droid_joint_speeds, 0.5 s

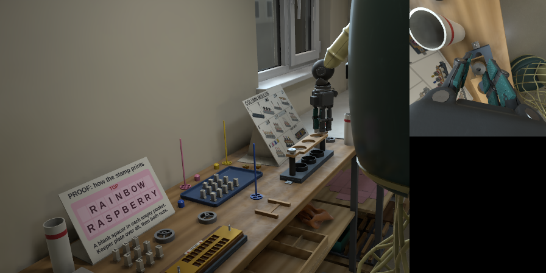R joints 15 113 116 108 100 39 -43, 355 -799 129, 1 -1 -100, -65 76 -2, 34. Torso joints 801. Camera 140 784 558, 42 -87 -27, -91 -41 -8

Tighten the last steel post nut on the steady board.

[0.19, -0.03, -0.11, 0.00, -0.07, 0.09, -1.94, 0.70, -0.001]
